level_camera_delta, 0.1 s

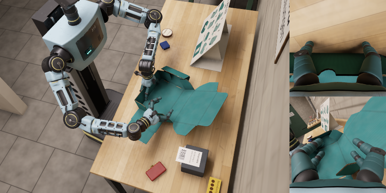R -19 1184 695, 67 19 71, 64 34 -69, 70, tips 19 -43 128, 19 43 128, -19 43 128, -19 -43 128. L -102 1306 887, 1 100 -1, 55 0 83, 112, tips 19 66 131, 19 -66 131, -19 -68 130, -19 68 130. Base. Camera 2119, -9 84 54, 99 10 0

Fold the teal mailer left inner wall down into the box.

R500518502503505504500t500500501i500500501m500500501r500500501 L500507501501500502500t500500500i500500500m500503501r500495502 B500500500
